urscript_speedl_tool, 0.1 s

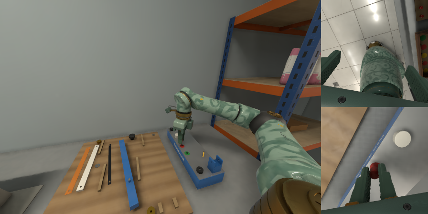R 100 331 434, -1 100 1, 49 0 87, 15. L -368 359 -223, 6 100 -5, 25 3 97, 110. Base. Head -46 20. Camera 422, 0 35 94, 100 0 0

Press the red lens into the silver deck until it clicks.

speedl(in_tool([0.000, 0.000, 0.000, 0.00, 0.00, 0.00]), a=5) # right
rq_move(255) # right
speedl(in_tool([0.000, 0.000, 0.000, 0.00, 0.00, 0.00]), a=5) # left
rq_move(0) # left
set_base([0.000, 0.000, 0.00])
set_head([0.00, 0.00])
